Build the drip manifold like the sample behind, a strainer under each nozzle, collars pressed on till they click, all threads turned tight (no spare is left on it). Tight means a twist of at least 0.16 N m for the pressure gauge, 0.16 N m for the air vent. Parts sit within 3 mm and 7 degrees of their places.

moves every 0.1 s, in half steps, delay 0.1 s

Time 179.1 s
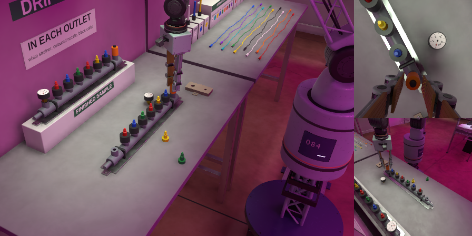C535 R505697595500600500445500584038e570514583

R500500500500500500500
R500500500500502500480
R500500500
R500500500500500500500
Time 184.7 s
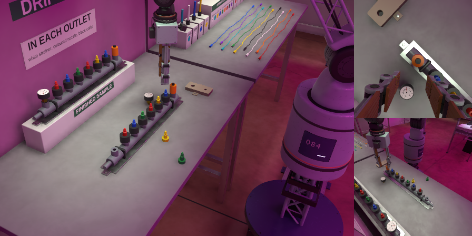C535 R490688595501600500521500402055e566517582

R444566499500482502500
R466566500500490504500
R486552501500494504500
R496528500
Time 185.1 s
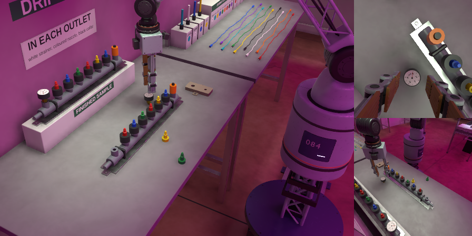C535 R480701594502600500533499406055e554528583

R500512500500500504500
hold
hold
R500516500
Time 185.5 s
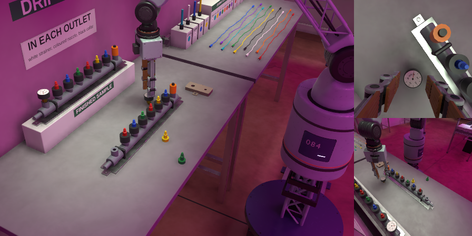C535 R480703594500600500534500406056e554528583

R500530500
R500536500
R500530500
R500518500
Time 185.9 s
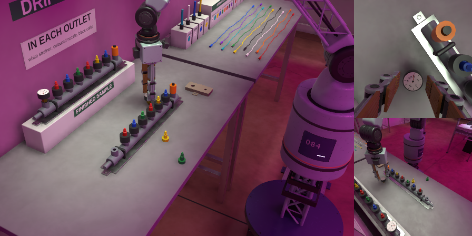C535 R480709594500600500534500406055e550531583

hold
hold
R500498502500500500481
R500502500
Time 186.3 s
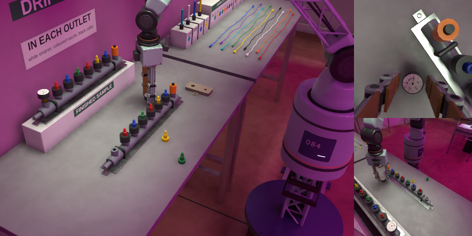C535 R480711594500600500534500406055e549532584

hold
hold
hold
hold
R500500502500500502494
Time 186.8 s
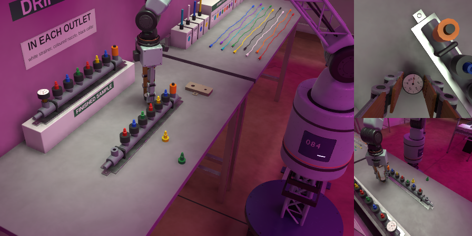C535 R480711594500600500534500406041e549532583

hold
R500500500500500500500
hold
hold
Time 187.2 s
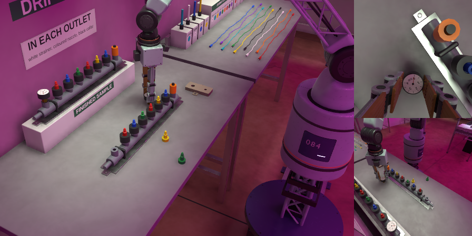C535 R480711594500600500534500406040e549532584

R497484490500486500500
R495468478500470500500
R492466466500456500500
R489478459500444500500
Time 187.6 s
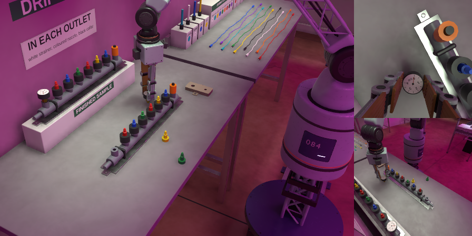C535 R479706590499600500552501415040e552529580

R487484455500438498500
R487484455500436500500
R489484455498436500500
R491484454498436500500
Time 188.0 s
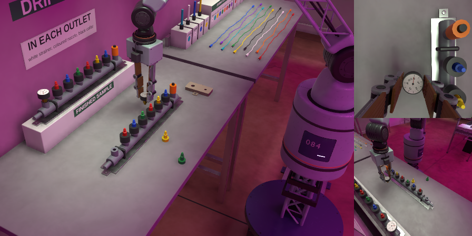C535 R476702580500600501587500450040e552528574

R489484455498438500500
R487486455500438500500
R489484455500436500500
R489484455498436500500
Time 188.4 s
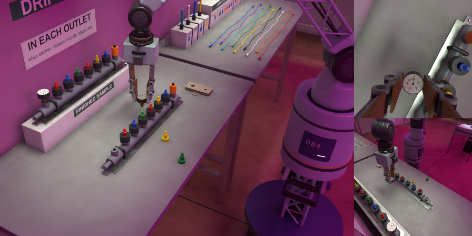C535 R473699570500600501600500497040e553527568

R489484457498438500500
R487486455498438498500
R487484455500438498500
R489484455500436500500
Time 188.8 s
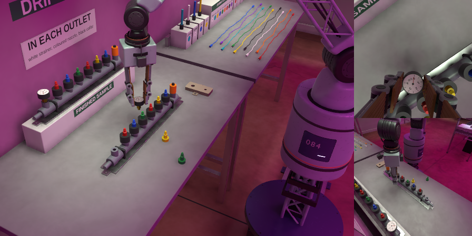C535 R471695560500600501590499544040e553527562

R491484454498436500500
R487484455498438500500
R487486455498438500500
R489486455498438500500
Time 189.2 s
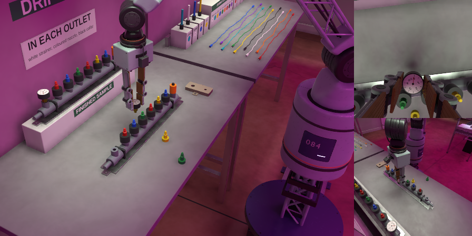C535 R468692550500600501558499581040e554527557

R489484455498436500500
R489484455500436500500
R489484455500438500500
R487484455498438500500
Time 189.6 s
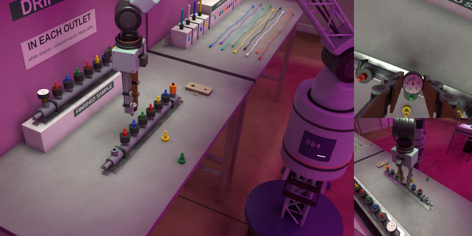C535 R466689540500600501512499599040e554527551

R487484457498436500500
R489486455498436500500
R489484455498438500500
R489484455500438500500
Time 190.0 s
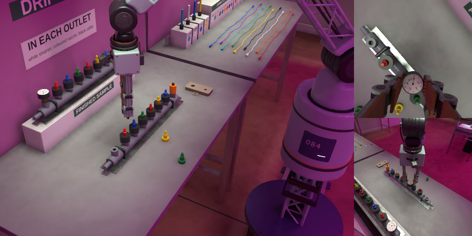C535 R463685530500600501464500593040e555527546

R489486455500436500500
R487484455498436500500
R487484455498438500500
R489484455498438500500
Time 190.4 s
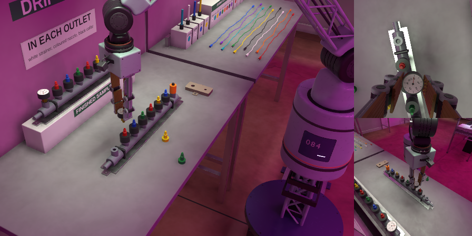C535 R461681520501600501424500565040e554529541

R489486455498436502500
R489484455498436500500
R489484455500438500500
R487484455500438500500
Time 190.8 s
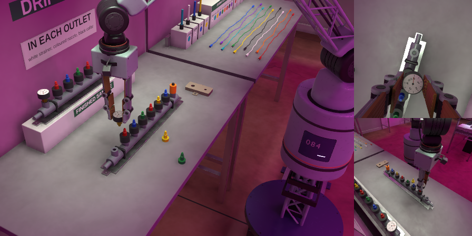C535 R458678510500600501402500521040e554530536

R489486455498436500500
R489490457498440500500
R490504467498452500500
R493516476498466500500
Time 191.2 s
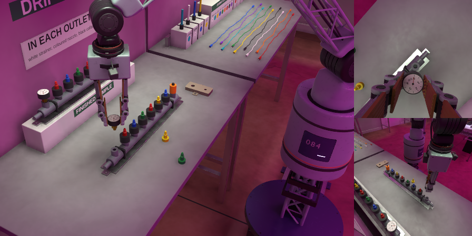C535 R456676501501600501402501481040e554532532

R497514488498482502500
hold
R500498500
hold
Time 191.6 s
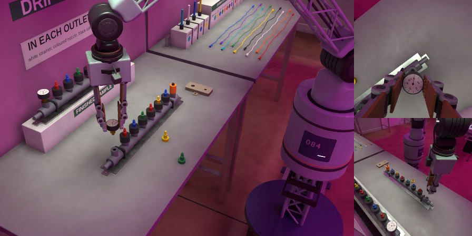C535 R456678499499600500405499469040e553533530

R500504500
R500522502
R500544502
R500558502
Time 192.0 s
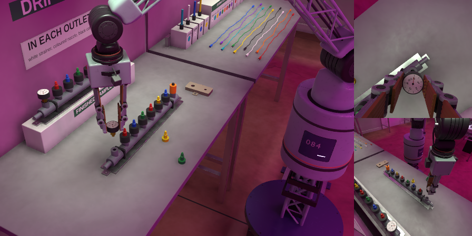C535 R456683499500600500405500469040e551535530

R502558500
R500548500
R500536500
R500524500
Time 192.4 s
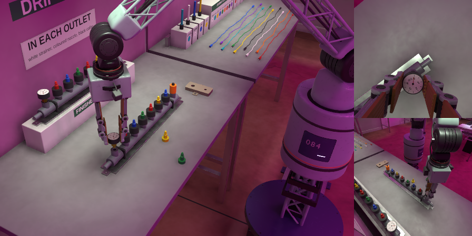C535 R456693499500600500405500469040e547539528

R500514500
R500508500
hold
hold
R500502500500500500490
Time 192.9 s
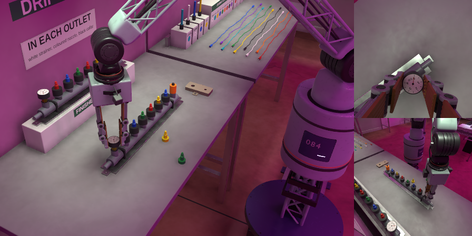C535 R456696499500600500405500469040e546541528

hold
R500502500500518500500
R500502500500550500500
R500502500500572500500
R500502500500580500500
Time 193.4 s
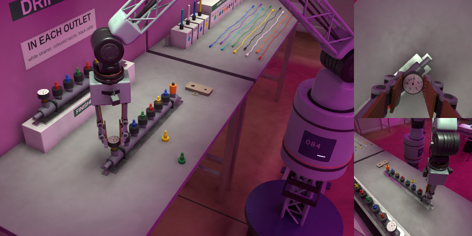C535 R456696499500600500401500487040e546541528

R500502500500580500500
R500502500500578500500
R500502500500578500500
R500502500500578500500
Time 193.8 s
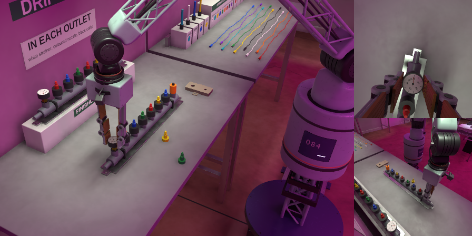C535 R456696499500600500415500553040e546541528

R500502500500578500500
R500502500500578500500
R500502500500578500500
R500502500500578500500
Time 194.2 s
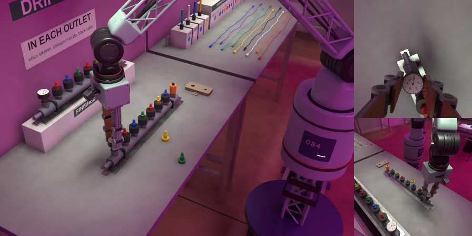C535 R456696499500600500460500592040e546541528

R500502500500578500500
R500502500500578500500
R500502500500578500500
R500502500500578500500
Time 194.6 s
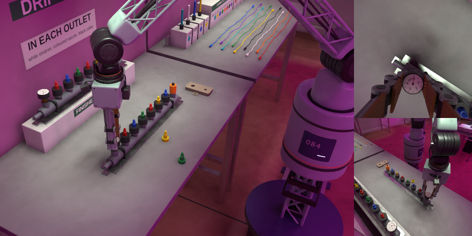C535 R456696499500600500520500598040e546541528

R500502500500578500500
R500500500500578500500
R500500500500578500500
R500500500500578500500
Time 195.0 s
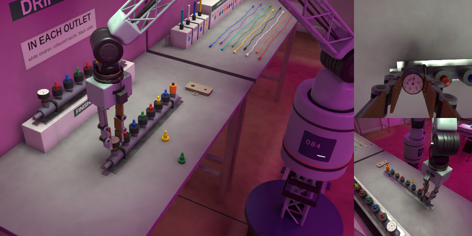C535 R456696499500600500572500569040e546541528

R500500500500576500500
R500500500500576500500
R500500498500578500500
R500500498500578500500
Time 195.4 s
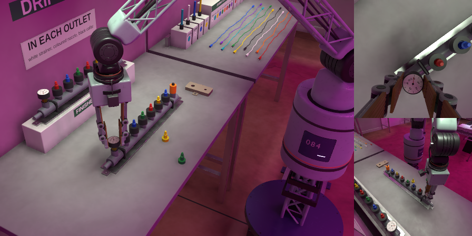C535 R456696499500600500599500517040e546541528

R500500500500578500500
R500500500500578500500
R500500500500578500500
R500500498500578500500
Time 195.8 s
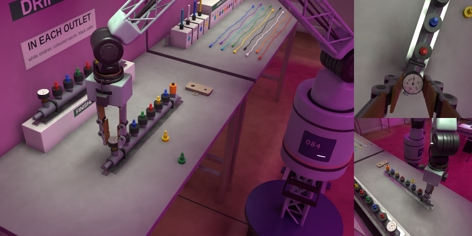C535 R456696499500600500593500464040e546541528

R500500498500578500500
R500500500500576500500
R500500500500550500500
R500500500500518500500
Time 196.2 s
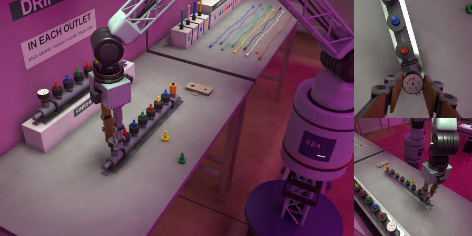C535 R456696499500600500553500415040e546541528

hold
hold
R500500500500502500511
hold
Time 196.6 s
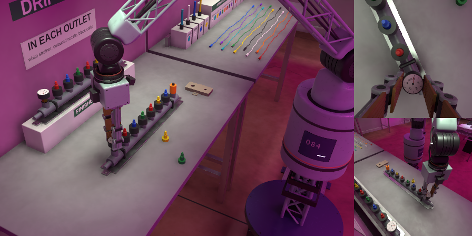C535 R456696499500600500550500413040e546541528

hold
hold
hold
hold
R500500500500486500500
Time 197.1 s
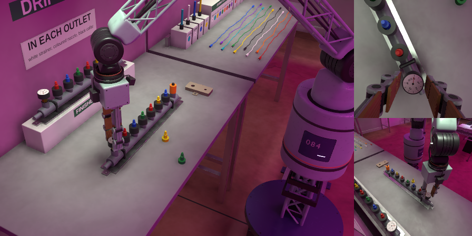C535 R456696499500600500549500413051e546541528

R500500500500454500500
R500500500500430500500
R500500498500422500500
R500500500500420500500
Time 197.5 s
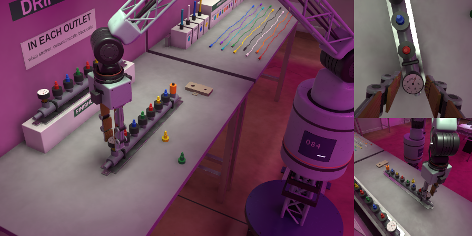C535 R456696499500600500579500438051e546541528

R500500500500420500500
R500500500500420500500
R500500500500420500500
R500500500500420500500
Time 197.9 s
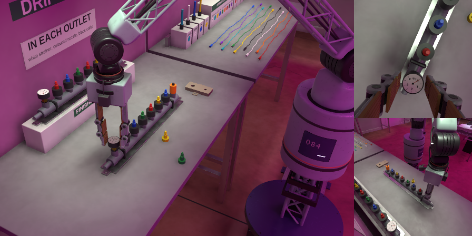C535 R456696499500600500599500488051e546541528

R500500500500420500500
R500500500500422500500
R500500500500422500500
R500500500500420500500
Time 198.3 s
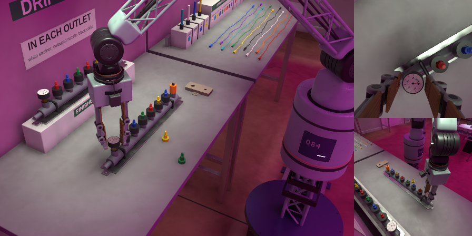C535 R456696499500600500584500554051e546541528

R500500500500420500500
R500500500500420500500
R500500500500420500500
R500500500500420500500
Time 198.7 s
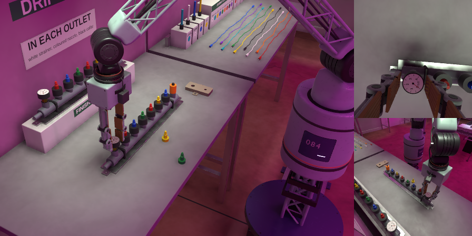C535 R456696499500600500537500593051e546541528

R500500500500422500500
R500500500500422500500
R500500500500420500500
R500500500500420500500
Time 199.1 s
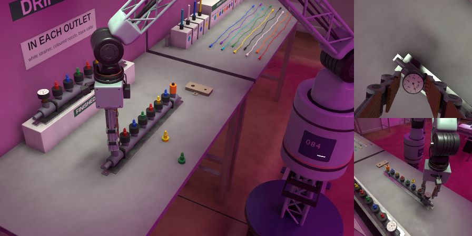C535 R456696499500600500476500597051e546541528

R500500500500420500500
R500500500500420500500
R500500500500422500500
R500500500500422500500
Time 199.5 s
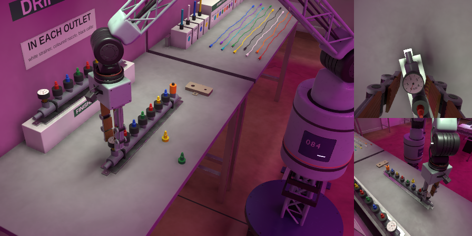C535 R456696499500600500429500570051e546541528

R500500500500420500500
R500500500500420500500
R500500500500420500500
R500500500500420500500
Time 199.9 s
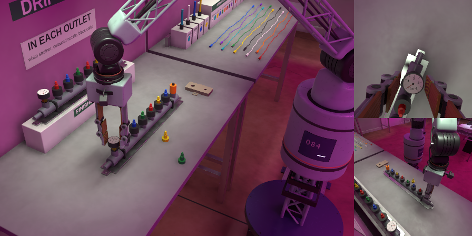C535 R456696499500600500400500509051e546541528

R500500500500422500500
R500500500500422500500
R500500500500420500500
R500500500500420500500
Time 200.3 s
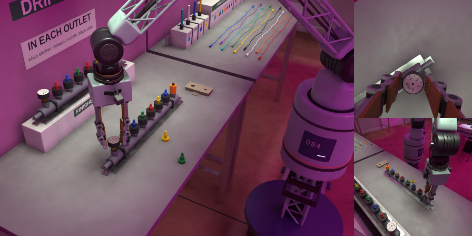C535 R456696499500600500410500457051e546541528

R500500500500420500500
R500500500500420500500
R500500500500420500500
R500500500500422500500
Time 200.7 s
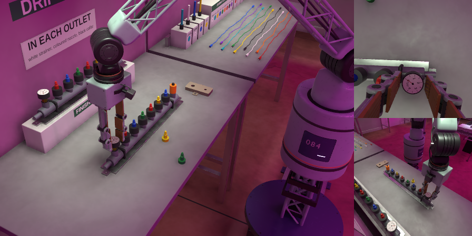C535 R456696499500600500459500409051e546541528

R500500500500422500500
R500500500500438500500
R500500500500472500500
hold
